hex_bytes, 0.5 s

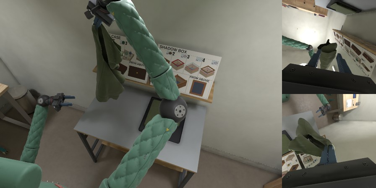R -197 416 755, -45 81 38, -78 -56 27, 2. L -482 998 768, 99 -10 -7, 7 0 100, 50. Base. Camera 2101, 0 77 64, 100 -1 0

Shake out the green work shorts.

85264CAA6800806805FFF82183281C8007FB7FD8A8800800800
